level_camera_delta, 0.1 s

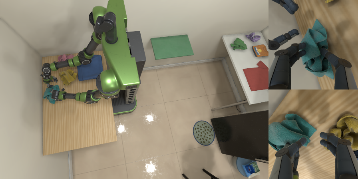R -699 1432 476, 0 100 0, 42 0 91, 36, tips 0 -27 146, 12 26 147, -12 26 147. L -692 1466 389, -65 61 45, 50 79 -35, 38, tips 0 28 146, 12 -28 147, -12 -27 147. Base. Camera 1524, 8 95 29, 100 -9 0

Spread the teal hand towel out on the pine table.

R500500500500500500501t500500500i500500500m500500500 L500500500500500500491t500496500i500504500m500504500 B500500500
